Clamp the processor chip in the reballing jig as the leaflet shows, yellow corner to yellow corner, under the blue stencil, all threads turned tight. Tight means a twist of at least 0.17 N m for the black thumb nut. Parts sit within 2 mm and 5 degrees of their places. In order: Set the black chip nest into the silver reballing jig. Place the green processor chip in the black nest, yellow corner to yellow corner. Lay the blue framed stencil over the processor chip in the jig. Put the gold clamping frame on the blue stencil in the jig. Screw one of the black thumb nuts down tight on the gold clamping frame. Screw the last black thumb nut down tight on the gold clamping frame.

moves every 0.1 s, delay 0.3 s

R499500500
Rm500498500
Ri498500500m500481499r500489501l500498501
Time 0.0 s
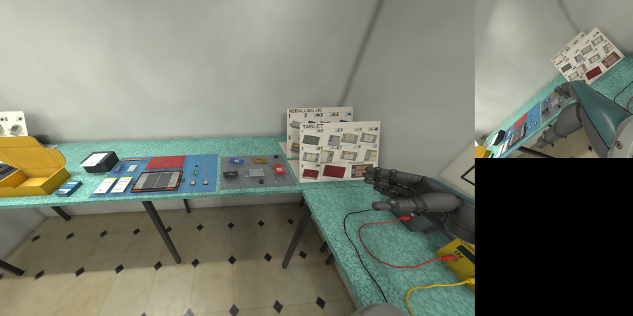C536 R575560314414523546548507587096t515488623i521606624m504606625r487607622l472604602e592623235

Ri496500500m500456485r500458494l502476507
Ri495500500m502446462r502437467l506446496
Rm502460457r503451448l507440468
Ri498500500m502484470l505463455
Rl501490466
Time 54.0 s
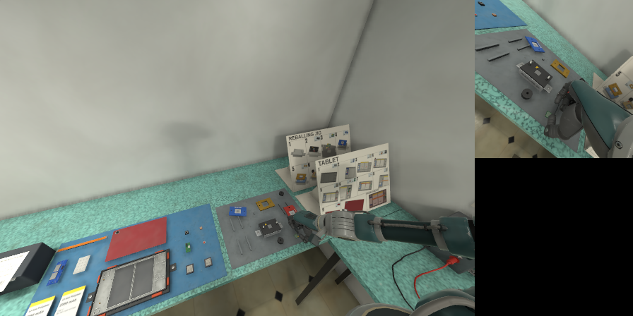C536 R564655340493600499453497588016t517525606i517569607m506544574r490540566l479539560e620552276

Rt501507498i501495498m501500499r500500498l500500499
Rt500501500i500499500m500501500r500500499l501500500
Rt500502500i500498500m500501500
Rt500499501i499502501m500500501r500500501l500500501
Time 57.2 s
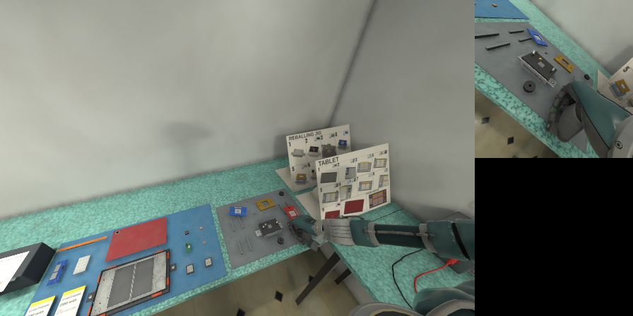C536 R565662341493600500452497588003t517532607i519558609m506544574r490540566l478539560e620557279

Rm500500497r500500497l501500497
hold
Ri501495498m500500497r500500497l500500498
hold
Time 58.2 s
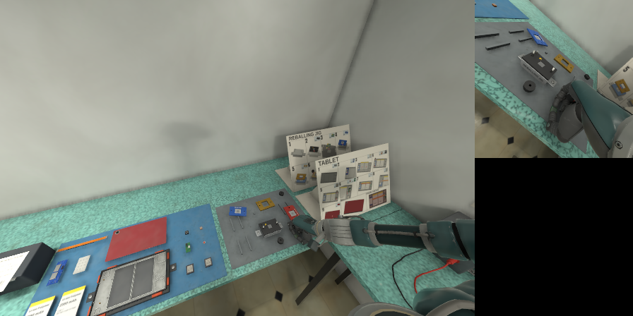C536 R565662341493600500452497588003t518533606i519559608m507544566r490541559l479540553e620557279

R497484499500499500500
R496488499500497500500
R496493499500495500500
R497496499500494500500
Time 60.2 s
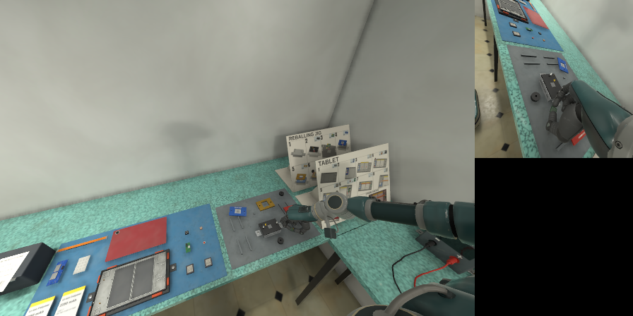C536 R557651343494600495410496544003t518533606i519559609m507545564r490542558l478541553e618555282

R489497502500468500500
R489498502500468500500
R489498502500468500500
R489498502500468500500
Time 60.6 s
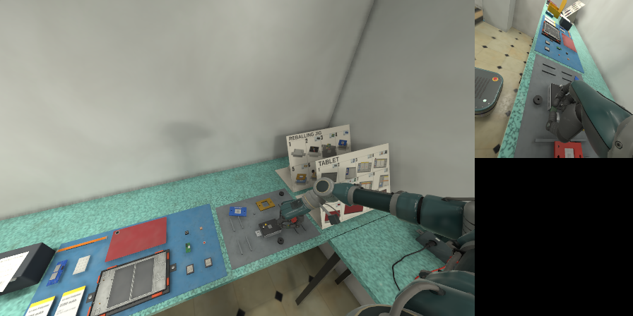C536 R553649344497600493400496497003t518533606i519559609m507545564r490542558l478541553e615565290

R490499502500468500500
R490500502500467500500
R489500501501467500500
R489500501501468499500
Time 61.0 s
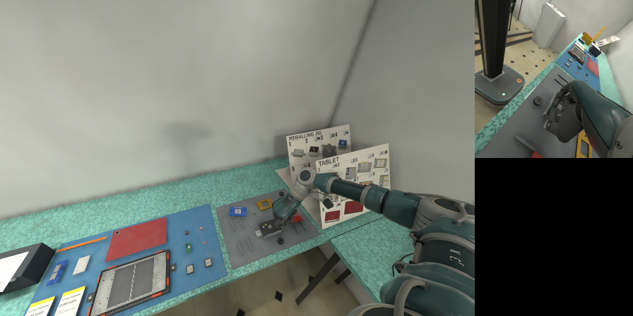C536 R548648345500600492413496451003t518533606i519559609m507545564r490542558l478541553e607575299

R490501501500468499500e474509522
R490502501500468499500e474507521
R490503501500468500500e476505518
R491503501500468500500e477507515
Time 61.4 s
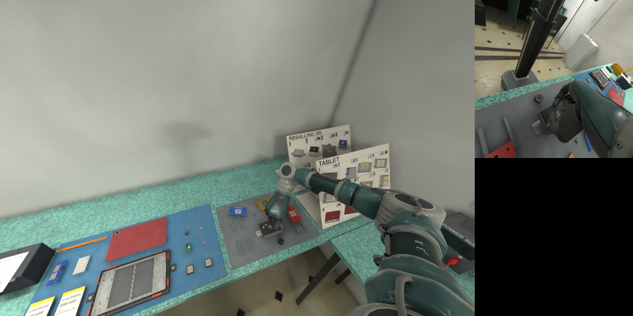C536 R544649346503600494445496416003t518533606i519559609m507545564r490542558l478541553e597581308

R492504501500468500500e478505514
R492506500500468500500e480499514
R494507500500474500500e484496512
R496507499501482499500e489496508
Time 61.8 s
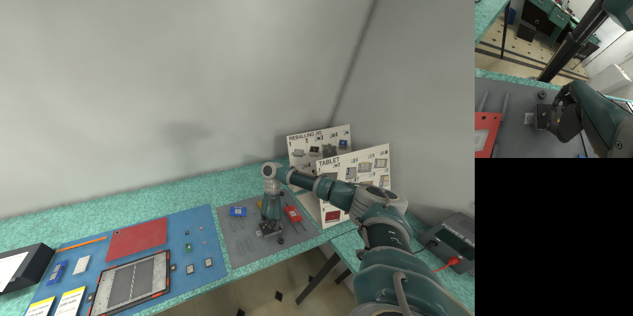C537 R541650347506600495490496401003t518533606i519559609m507545564r490542558l478541553e587584316

R498505498501491499500e494497504
R499502499500497500500
hold
R499499499500500500500
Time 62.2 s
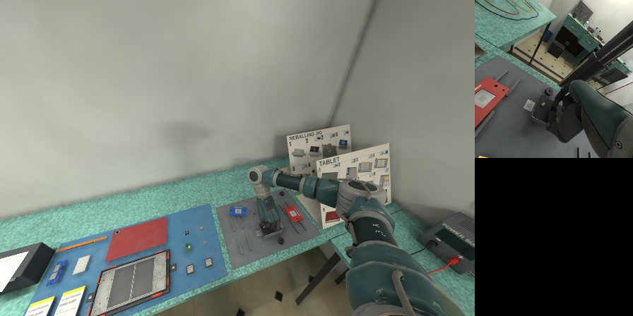C537 R539653347507600498527496404003t518533606i519559609m507545564r490542558l478541553e581583321

R499499498
hold
hold
hold
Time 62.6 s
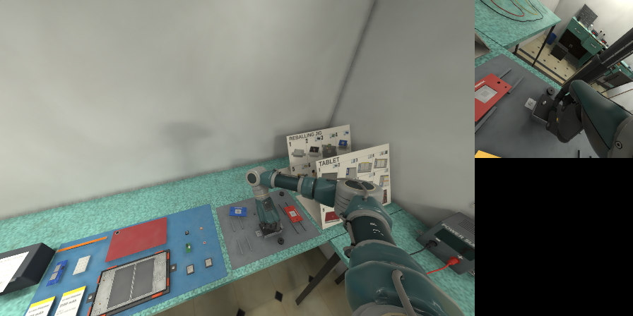C537 R538654348508600498530496405003t518533606i519559609m507545564r490542558l478541553e580583321

R499501498t500502499i501494497r500501499
R498502497500501500500
R498503496
R498503496
R499503497
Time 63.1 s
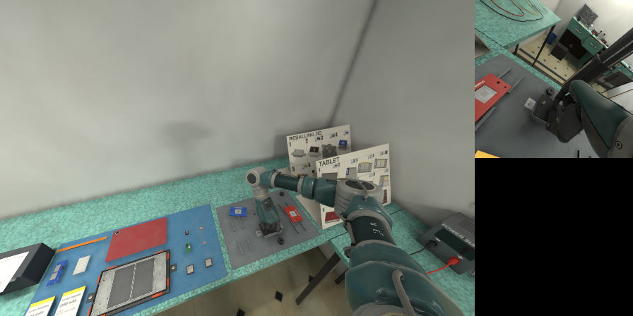C537 R538654347508600498530496405003t518533606i519559609m507545564r490542558l478541553e580583321

R499503499
R500503499
R500499499
hold
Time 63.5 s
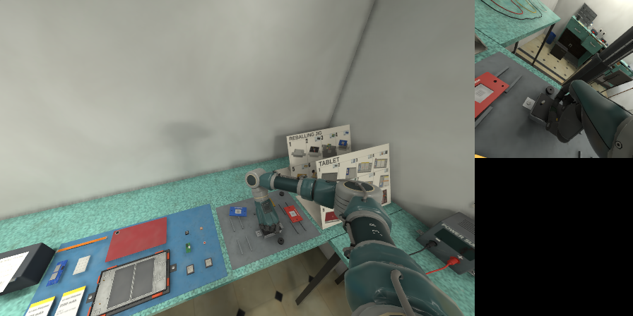C536 R538656346507600498530496405003t518533607i519558608m507545564r490542557l478541552e580584321

hold
hold
hold
hold
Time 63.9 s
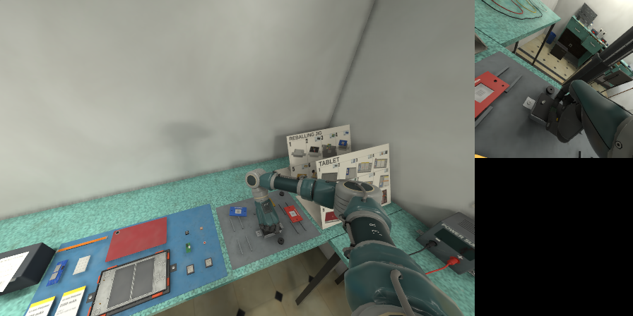C536 R538656347507600498530496405003t518533607i519558609m507545564r490542557l478541552e580584321

hold
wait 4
R499499498500501500500i500496498
Rt500501499i500498499
Rt500499500i500501500
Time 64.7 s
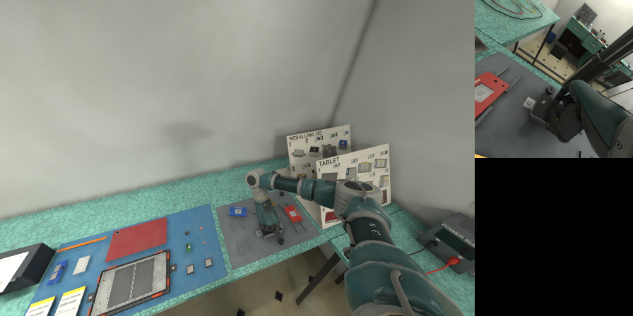C536 R538656347507600498529496405003t518533607i519558608m507545564r490542557l478541552e580584321

hold
Rt500497500i500502500
Rt500495500i499506500m500499503r500500502l500500502
Rt500498500m500500506r500500504l500500503
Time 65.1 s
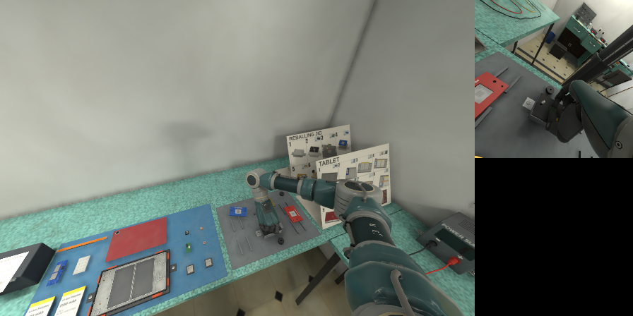C537 R538656346507600498529496404004t518532607i519558608m507545564r490542557l478541552e580584321

Rm500500506r500500504l500499503
Rm500500506r500500503l500500503
R500495499i500500499m500499504r500498504l500500502
R500490499m500499503
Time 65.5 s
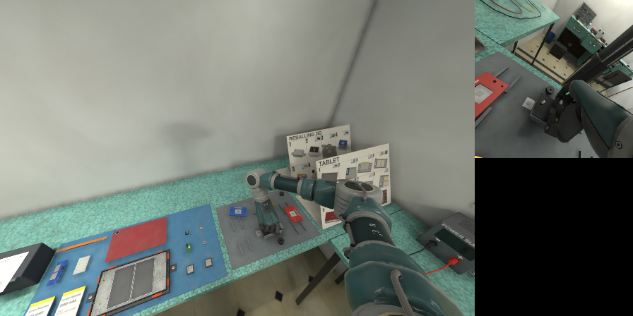C537 R538656346507600498529496404010t518529607i518564608m507544568r490542560l478541555e580584321

R499485499r500499503l500500501
R499483498e503489502
R500488499r500500501
R500495499l501499501
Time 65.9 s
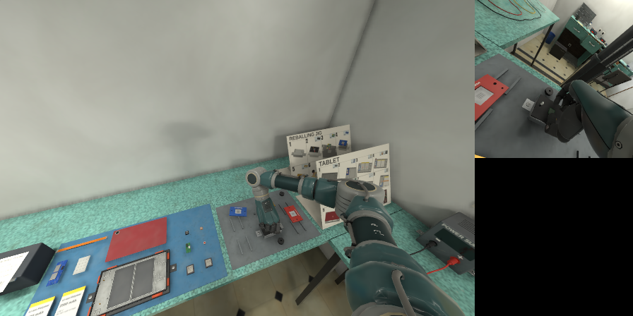C537 R538653346507600498529496404009t518529607i518564608m507543574r490540565l478541557e580583321

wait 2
Rt500499501i499502503
Rt500493508i497509511
Rt501482516i497524517
Rt500470515i498532512l500500501
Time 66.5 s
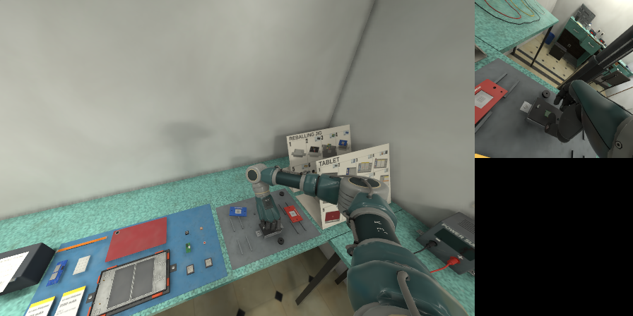C537 R538649346507600498529496404009t518529607i518564608m507543574r490540566l478540559e581580321

Rt498469508i500526504
Rt498479501i501513500l500499501
Rt498490499i501507499
Rt498495499
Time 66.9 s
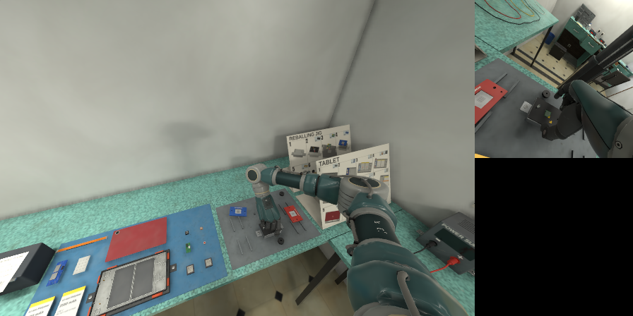C537 R538649346507600498529496404049t518504624i514595625m507543574r490540566l478540559e581580321

Rl501500500
hold
R497495500t500505501i500495501
R493488503500501500500t500511501i500489501e496490505
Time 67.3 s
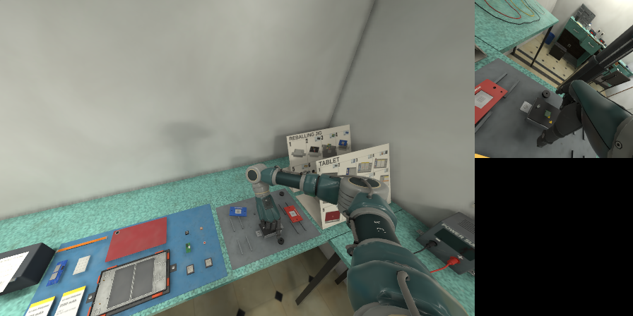C537 R538649346507600498529496404070t515489623i515605624m507543574r490540566l478539560e581580321

R484484509500504500500t500516502i500488501e487490510
R472485516500507501500t500513500i500491499e476491515
R464490521500509502500t500505500i500497499e469491517
R462494524501511502500t500504500i500496500
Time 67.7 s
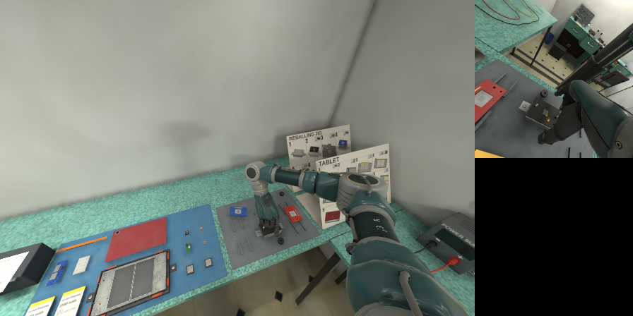C536 R536646348507600498527496404058t515496624i515595626m507543574r490540566l479539560e580578322

R462498524501511502500t500505500i500494500l500500499
R462502523501511502500t500502500i500498500l500500499
R462507522501511502500t500504500i500496500
R463513521502512502500t500499500i500502500l500500501
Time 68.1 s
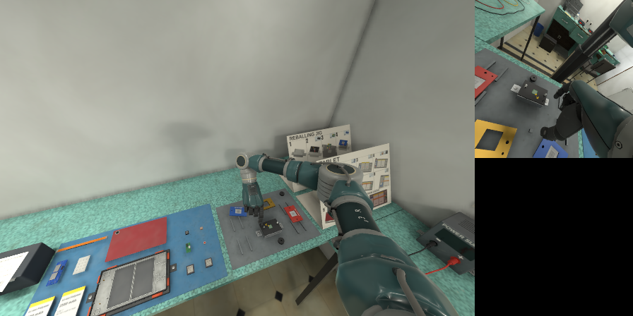C537 R521642357504600497513497401045t515506624i515588625m507543574r490540566l479539560e569575328

R471517516502510502500
R483517509501507501500t500498500
R493512503
R498505500501501500500
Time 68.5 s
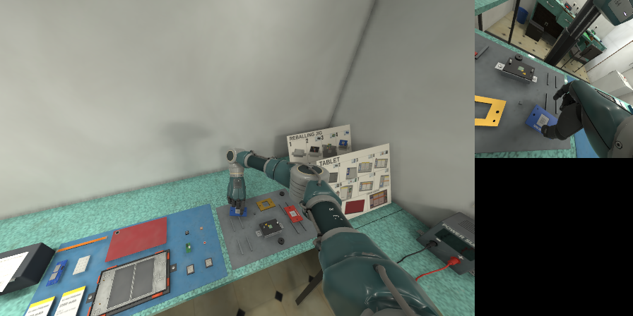C537 R506646367501600497497497400041t515508624i515586625m507543574r490540566l479539559e551579332

hold
hold
R499508497501501501500
R498516497
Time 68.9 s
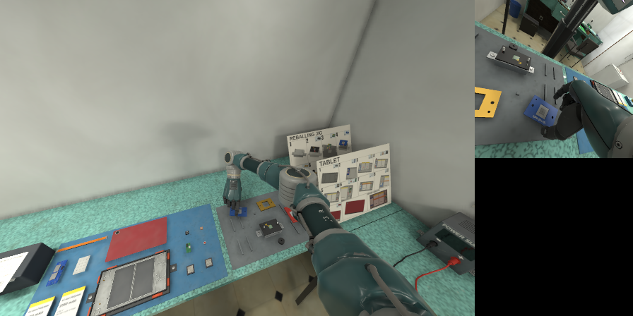C537 R503651369501600498492498400043t515507624i515587625m507543574r490540566l478539560e544582332

R499515497
R498508498
hold
R500500498
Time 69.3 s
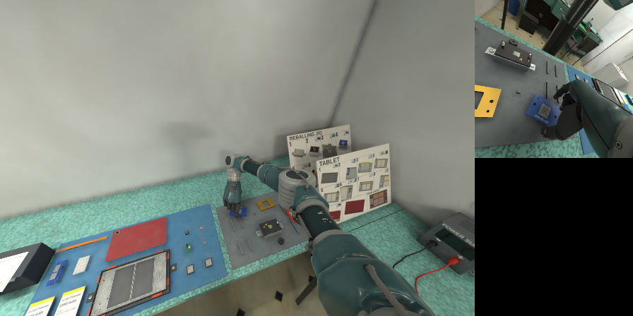C537 R502655369500600498491498400043t515507624i515587625m507543574r490540566l478539560e544583331

hold
hold
hold
R500500498
R500502498500500501500
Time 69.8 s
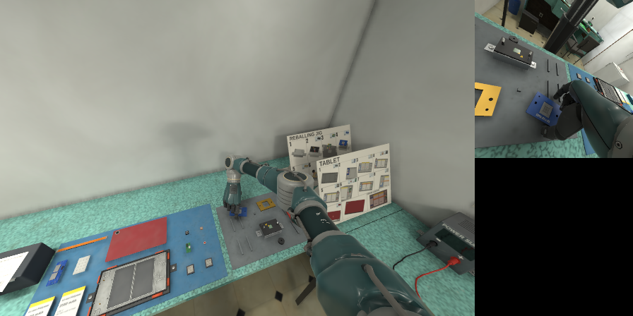C537 R502657369500600499491499400043t515507624i515587625m507543574r490540566l478539560e543585331

R500503498
R500503499
R500499498
R499499498
hold
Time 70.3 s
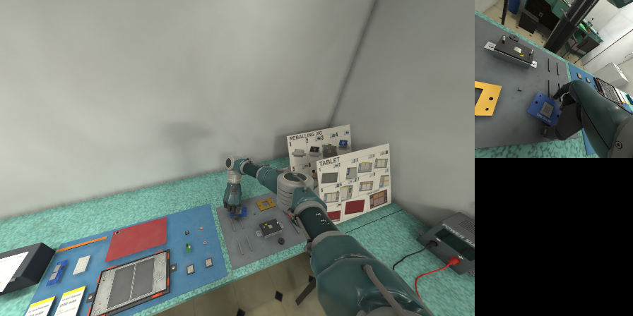C537 R503658369499600498491498400043t515507624i515587625m507543574r490540566l478539560e543585331

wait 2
Rt499499500
Rt499501500i499498500
Rt500507500i500492500
Rt500511500i500488500
Rt500511500i500488500
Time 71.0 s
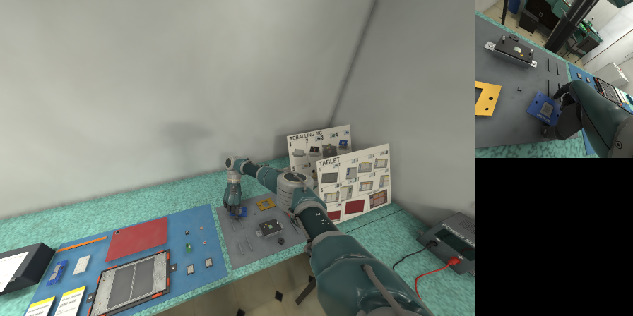C537 R502657369499600499491498400043t515507624i515587625m507543574r490540566l478539560e543585331

Rt500510500i500488500
Rt500497500i500488500
Rt501504499i501494499l500500499
Rt501508499i501493498m500500498r500500498l501500498
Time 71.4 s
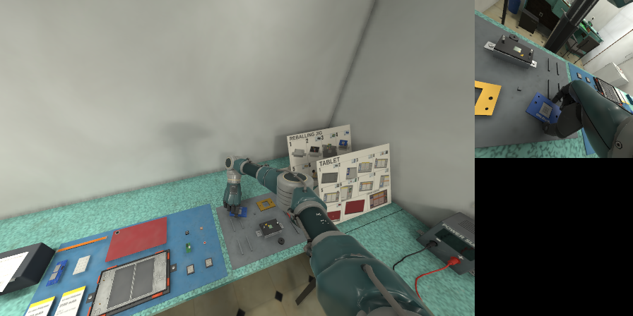C537 R502657369499600499491498400028t515516625i515574625m507543574r490540566l478539560e543585331

Rt500511499i501493498m500500497r500500497l501500497
Rt500510499i501492498r500500497
Rt500509499i501490498m500500497r500500497l500501498
Rt500510498i501489497r500501498l500501498
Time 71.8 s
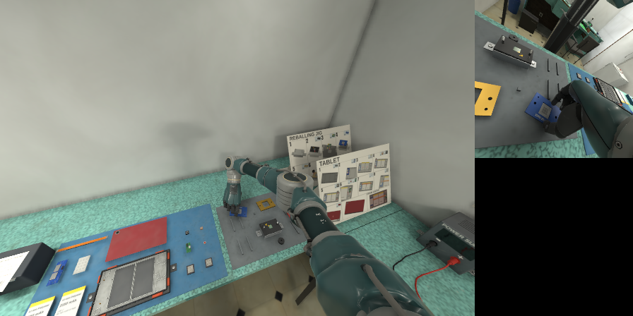C536 R502657369499600498491498400022t516519624i515569625m507543573r490540565l479539559e543585331

Rt500511498i501488497m500500497r500501498
Rt501512498i502487497m500501498r500501498l500501498
R500498499t501513497i502486496m500501498r500501498
R500494498t501514497i502484496
R502488497t501516497m500500498r500501499l500500499
R505483496500501500500t501517496i502482495r500500499
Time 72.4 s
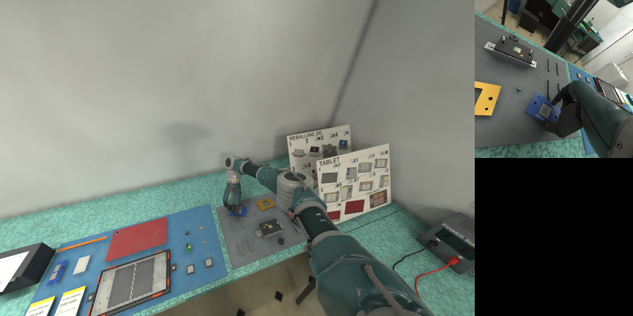C536 R502657369499600499491499400021t515520624i515569625m507544568r490541560l478541554e543585331

R511482493501511500500
R516483490501523499500t502520496i503481494m500500499r500500498l501500499
R520486489501530499500t501521495i503480493
R519489489501532500500t501522495i503479493m500501499l500501499e552494486
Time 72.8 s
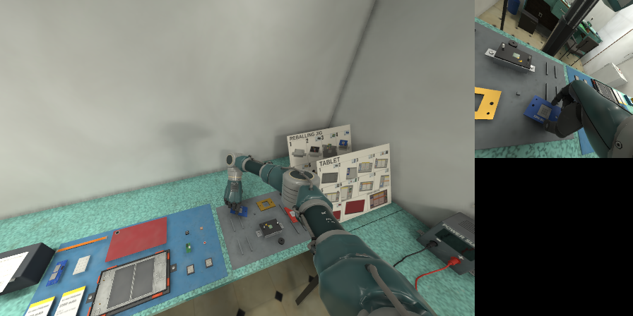C537 R504652368499600499489499401021t515520624i515569625m507544566r490542559l478541553e547583331

R518491489501533500500t502523494i503478492m500501499r499501499l500501499
R517493490501533499500
R517494490501533499500
R517495490501533499500
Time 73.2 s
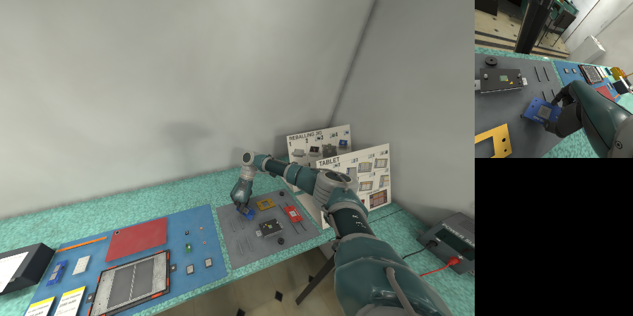C537 R512647365500600501448501414022t515520624i516569625m507545565r490542557l478541552e567581327

R517496490501533499500i503477492m500500499r500501499l500500499
R517497490500533499500
R517496490500532499500e533484475
R516497491500532498500
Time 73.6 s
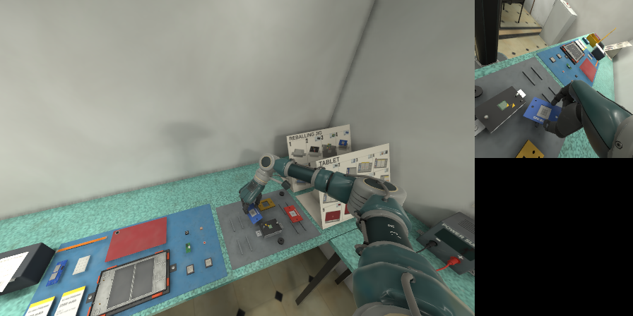C537 R519644361503600502414503449022t515519624i516568625m507545564r489543557l478542552e587579318

R516498490500533498500
R517500490500533498500t502519494i502484494m500500499
R517498491500532498500t501511497i501492498
R514499492500528498500t499491504i497513506m499499511r500497510l501497509
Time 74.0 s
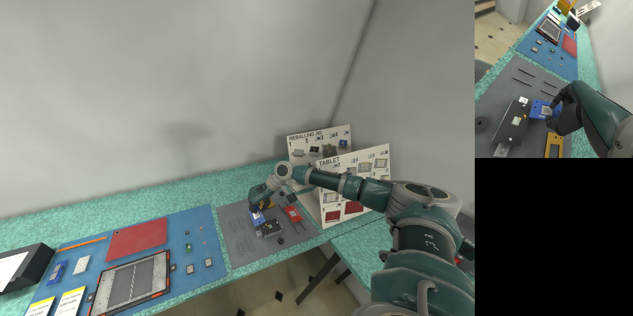C537 R527643358505600501400505494000t516536621i518551620m507545563r490543556l478542551e601573308

R507500495500517499500t499494504i497512506
Rt500497502i498507503
Rt501513496i501489496m501500500r500500499l500501500
Rt499500500i499501500m500500501r500500501l500501500
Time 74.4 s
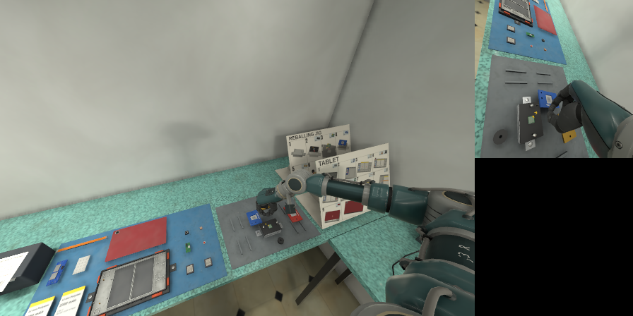C536 R533643355507600498407508536000t516536622i517555623m506543569r490541561l479539556e609567299

Ri499505502
R499499499498498500500t499487502i498514502l501500501
R497499500495494501500t500485501i499515501
R493500503491489501500t500483501i499517500
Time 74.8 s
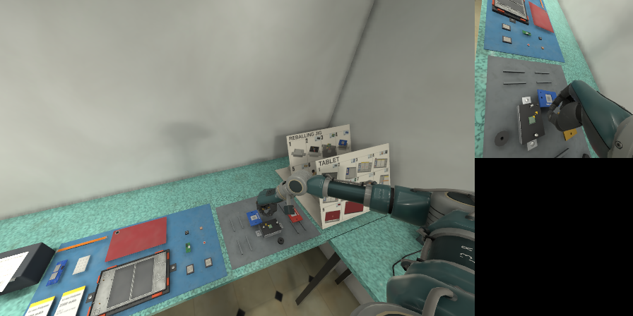C536 R533643355507600498408508538000t515538623i516556624m506544573r490540565l478540559e610567298

R488501506487484501500t500482500i500518500
R485503508484481500500t500485500i500515500
R483504509483481499500i500509500
R482506509483481498500
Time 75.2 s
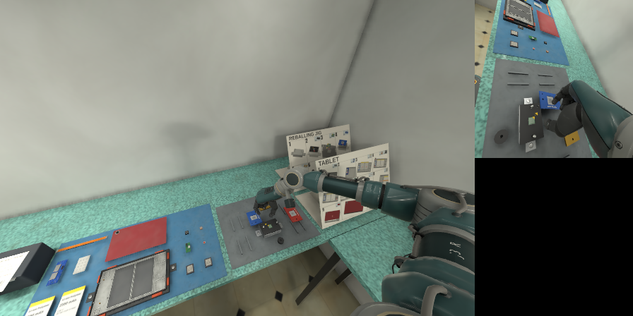C536 R532643356507599489404510526025t515519624i515575625m506544574r490540566l479539560e607569301

R482509508484480497500
R485511506486483497500
R490510503490488497500
R496507500495493497500
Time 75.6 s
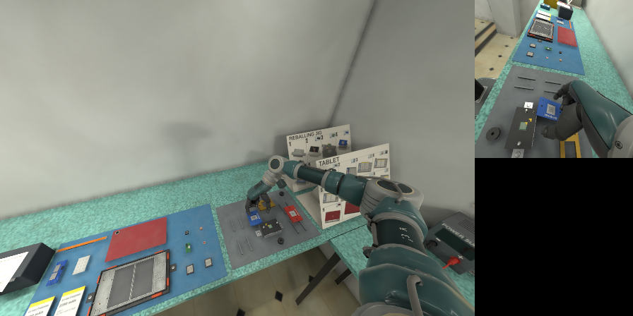C537 R525646359514594467401513495043t515507624i515587625m506544574r490540566l479539560e592577315

hold
hold
hold
hold
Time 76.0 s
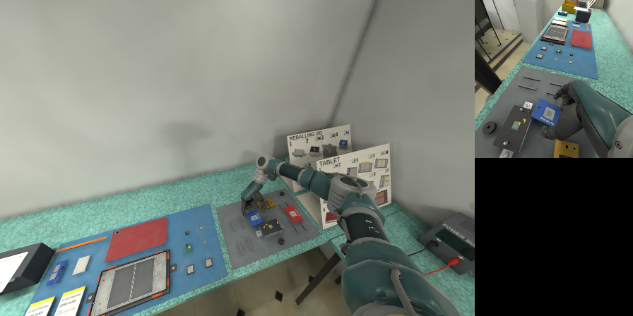C537 R522649360523588459404515478043t515507624i515587625m506544574r490540566l479539560e577582323

R498508498
R497515497
R498514497
R499509498
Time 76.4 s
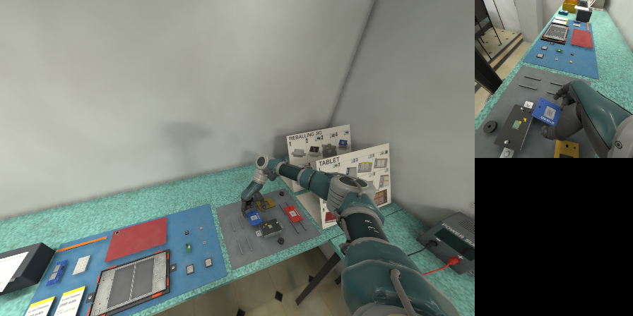C537 R522650360523588459404515478043t515507624i515587625m506544574r490540566l479539560e576582323

R500504498500501500500
hold
hold
hold
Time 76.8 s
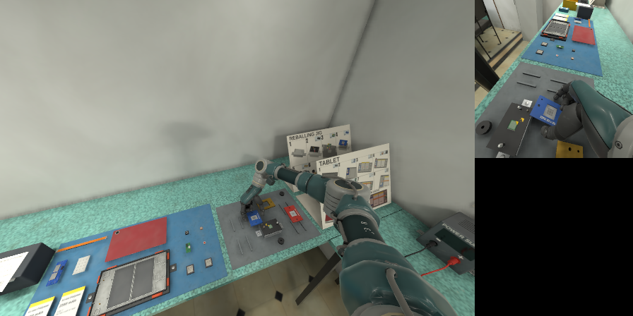C537 R521655360524588459404516478043t515507624i515587625m506544574r490540566l479539560e574585323

R499500499
R499501499
R499502499
R500503499
R500503498
R500499498
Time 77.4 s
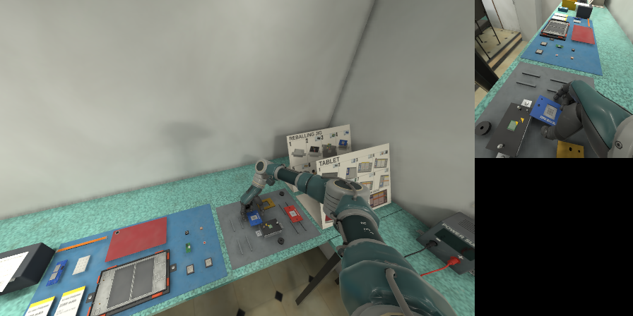C537 R521656360523588458403515479043t515507624i515587625m506544574r490540566l479539560e574585323

hold
hold
hold
hold
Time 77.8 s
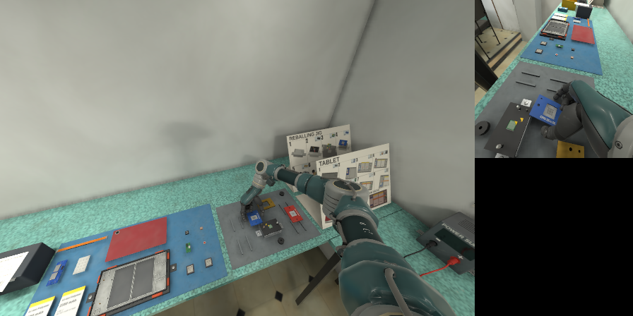C536 R522656360523588458403515479043t515507624i515587625m506544574r490540566l479539560e574586323

hold
Rt500504500i500497500
R499498498t500509500i500492500
Rt500512500i500488500
Rt500511500i500488500
Rt500501500i500494500
Rt501507499i501491499m500500499r500500498l500500499
